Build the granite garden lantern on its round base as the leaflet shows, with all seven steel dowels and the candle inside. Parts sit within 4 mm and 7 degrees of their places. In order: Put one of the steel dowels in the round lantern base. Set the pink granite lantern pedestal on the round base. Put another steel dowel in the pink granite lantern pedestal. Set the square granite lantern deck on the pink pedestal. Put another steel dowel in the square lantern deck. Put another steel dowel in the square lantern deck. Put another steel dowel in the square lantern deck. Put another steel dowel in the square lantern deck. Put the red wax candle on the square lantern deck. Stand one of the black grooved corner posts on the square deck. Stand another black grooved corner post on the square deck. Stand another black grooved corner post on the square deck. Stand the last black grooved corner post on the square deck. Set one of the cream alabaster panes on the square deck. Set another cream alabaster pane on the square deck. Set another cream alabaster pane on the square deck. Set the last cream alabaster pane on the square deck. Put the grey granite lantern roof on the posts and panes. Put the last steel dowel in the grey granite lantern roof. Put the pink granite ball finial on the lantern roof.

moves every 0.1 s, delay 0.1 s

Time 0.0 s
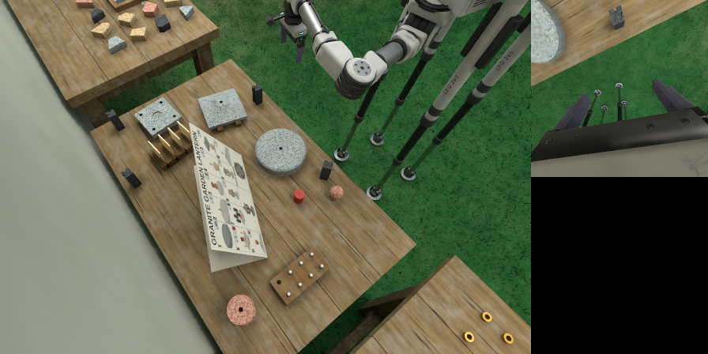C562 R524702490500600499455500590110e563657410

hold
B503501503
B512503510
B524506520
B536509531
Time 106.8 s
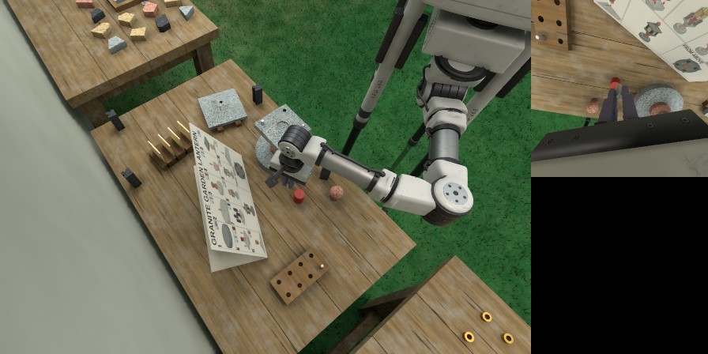C562 R518710359500600499412501547011e598656317

R499482554e472489511
R499483554e470488513
R500483555e469487515
R500484554e468489517
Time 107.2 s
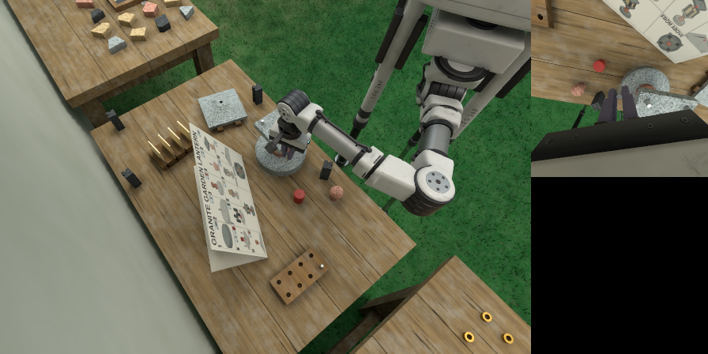C562 R517703381500600499412501547011e586651322

R500485555e466490520
R499485555e466488522
R499486555e465487526
R499487555e465490528
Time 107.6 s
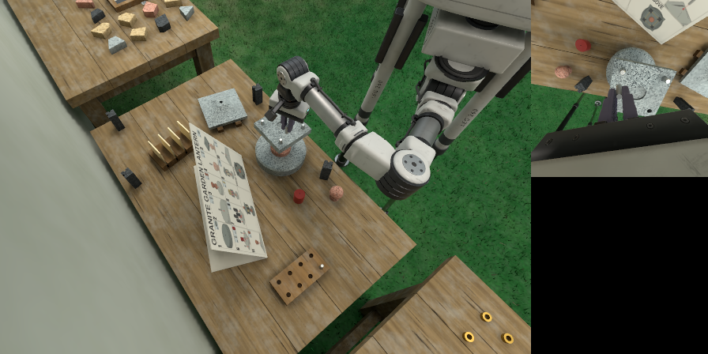C562 R517697403500600499412501547011e572646331

R499490556e465491531
R499494555501500500500e467493532
R500508547e472499529
R500522536e478508522
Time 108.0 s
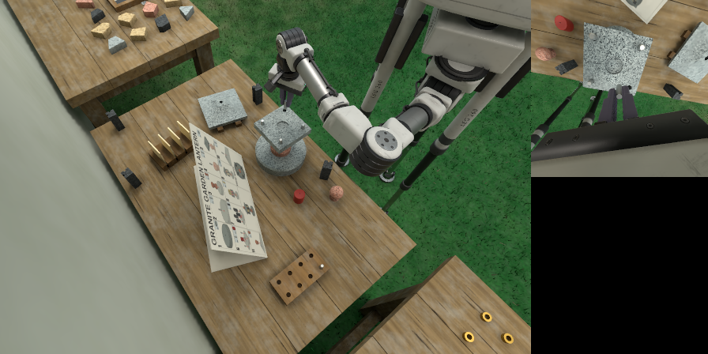C562 R517695424500600499412500547011e559644344

R500526520e487511512
R499521508e494511504
R500512502e499507499
R500506500e499503501
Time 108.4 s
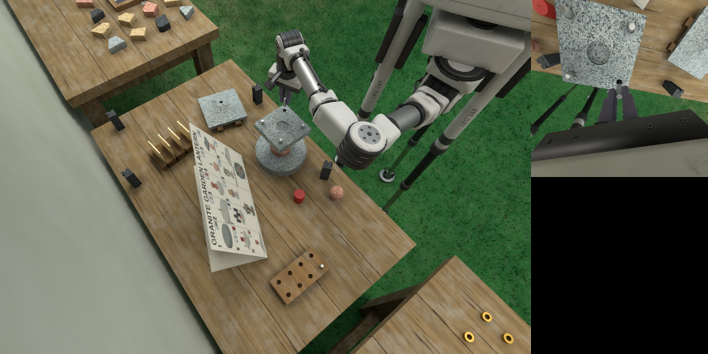C562 R517704430500600500412500547011e555648347

R500503500
R500502500
hold
hold
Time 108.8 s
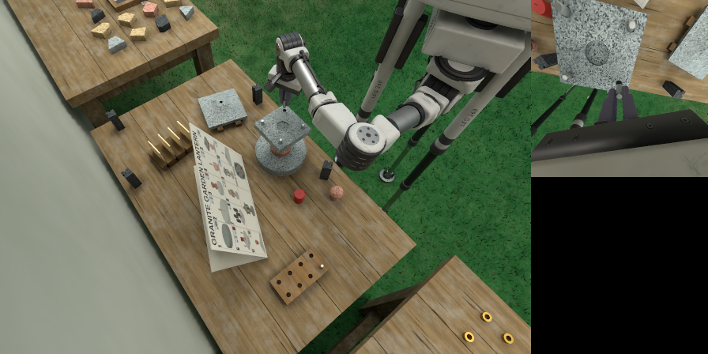C562 R517705430500600500412500547011e555648347

hold
R500501500
R501504500
R501506500
R501506500500500501500
R501505500
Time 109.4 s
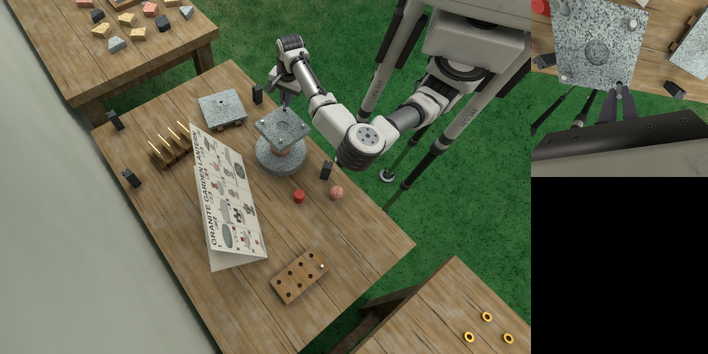C562 R517706430500600500412500547011e555649347

R501506501
R500506501
R500506500
R500506499
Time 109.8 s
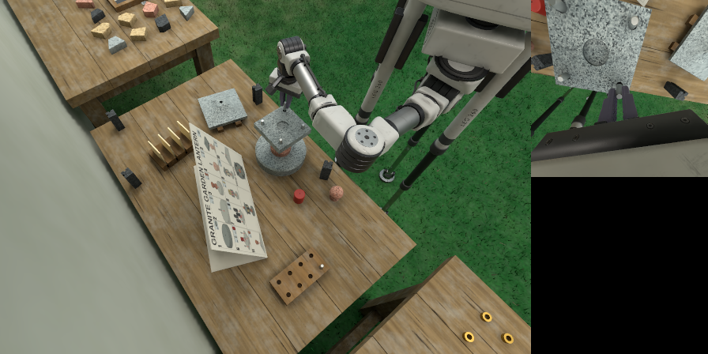C562 R518709430499600500412499547011e555650347

R500506499
R500506500
R500506500
R500506500
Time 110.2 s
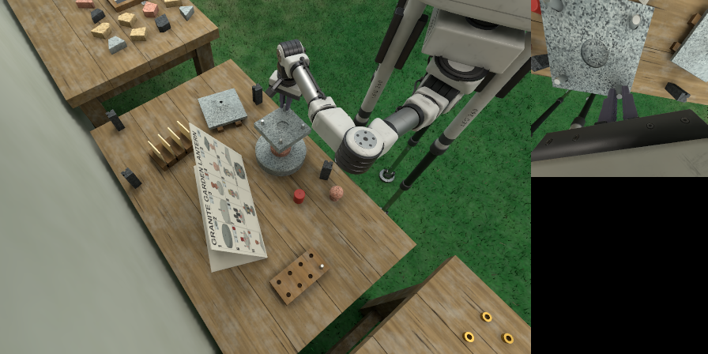C562 R518711430499600500412499547011e555652347

R500506500
R500506500
R500506500
R500505500
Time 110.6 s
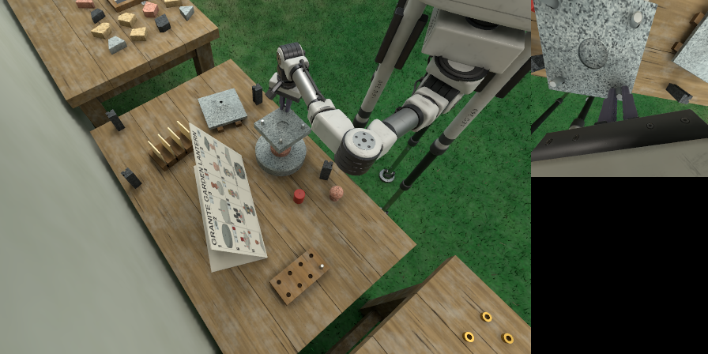C562 R518714430499600500412499547011e555653347

R500500500
hold
hold
hold
hold
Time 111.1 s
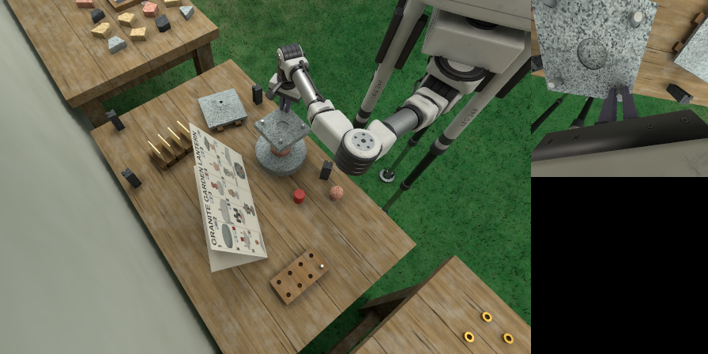C562 R518714430499600500412499547011e555653347

hold
R500500500500500500540
R500500500500500500540
R500499500500500500540
R500499500500500500540
R500499500500500500540
R500500500500500500537
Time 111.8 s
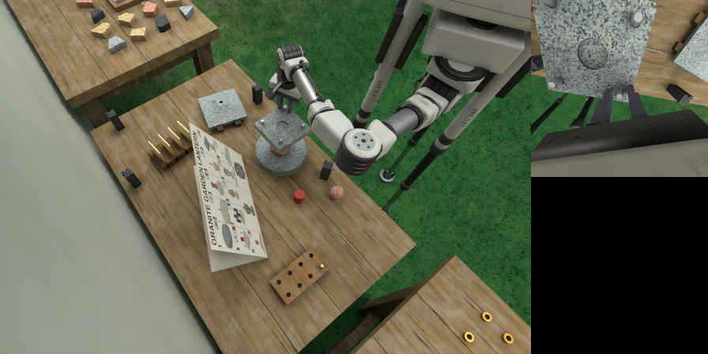C562 R518713430499600500412499547042e555653347

R500498500
R500490499
R500480498
R502468489500499500500
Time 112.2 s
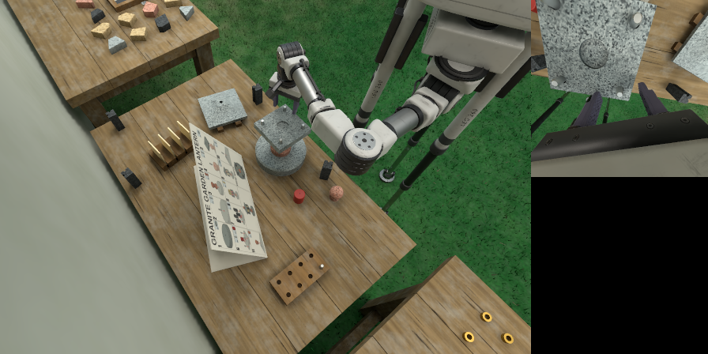C562 R518710430499600500412499547064e555651346

R505463478500498500500
R508472462500496500500e528485474
R511487450500494500500
R512500443500493499500
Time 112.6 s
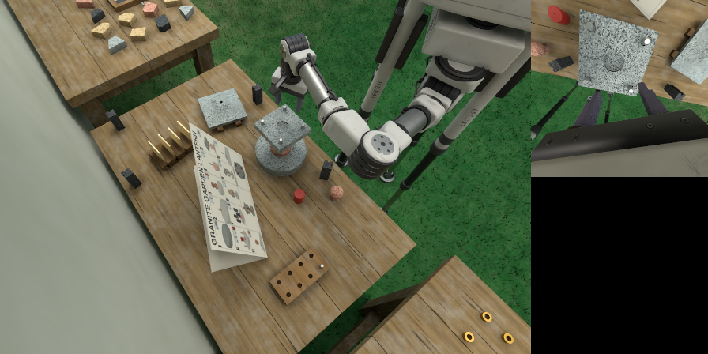C562 R520699416499600500410499543064e566646337

R512507443500494499500
R511514444499494499500
R512519445499494500500e546510472
R511526448500494500500
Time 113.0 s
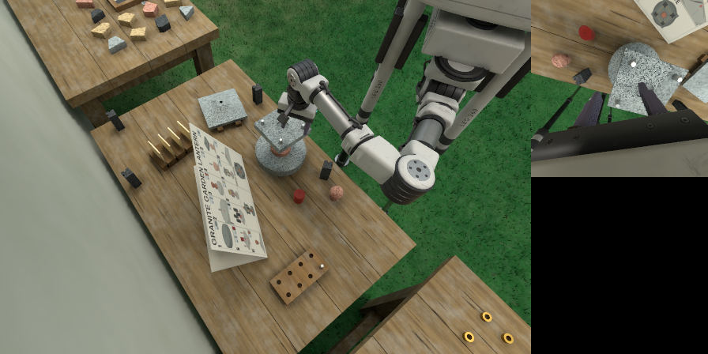C562 R525704394499600500406500535064e583651324

R510531450500494500500
R509536454500495499500
R509539457499495499500
R508543462499496500500e530520490
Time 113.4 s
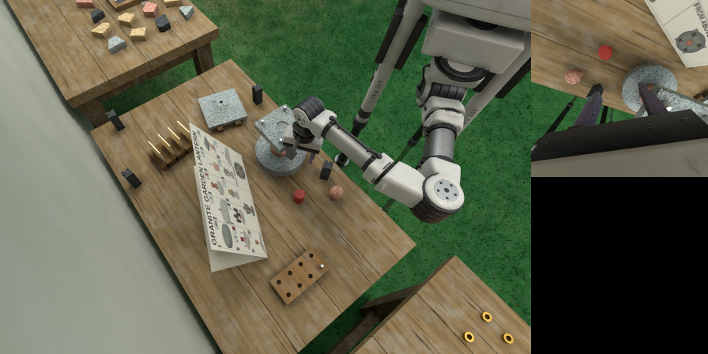C562 R529717375500600500404500528064e599659317

R507546466500496500500
R505549474500497500500e519520496
R503548482
R501538491499499501500
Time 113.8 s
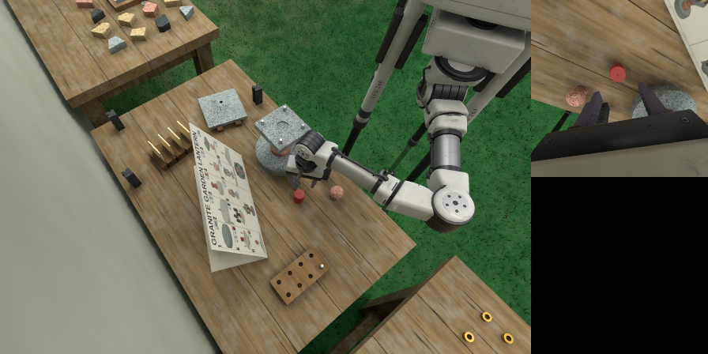C562 R531737364500600500403500524064e607668315

R501525496
R501513500
R500507500500500500500
hold
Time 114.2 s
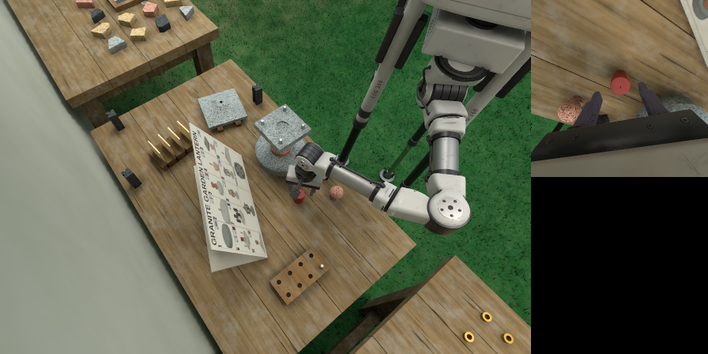C562 R531744363500600500403500523064e608672315

R500502500
hold
hold
hold
R499506500
